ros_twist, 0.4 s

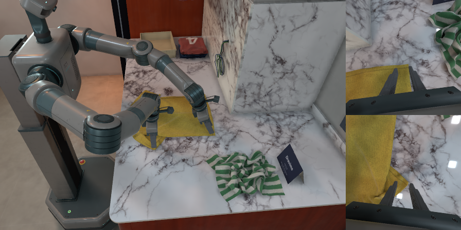R 502 -232 48, 0 8 -100, 0 -100 -8, 42. L 789 -154 43, 38 8 -92, 1 -100 -8, 38. Base. Camera 551 -1078 959, 4 75 -66, 100 -6 -1

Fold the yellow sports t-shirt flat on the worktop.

right_twist: {linear: {x: 0.001, y: 0.001, z: -0.028}, angular: {x: 0.00, y: 0.00, z: 0.00}}
right_gripper: {position: 0.042}
left_twist: {linear: {x: 0.002, y: -0.001, z: -0.022}, angular: {x: -0.01, y: 0.01, z: 0.00}}
left_gripper: {position: 0.038}
cmd_vel: {linear: {x: 0.000, y: 0.000}, angular: {z: 0.000}}
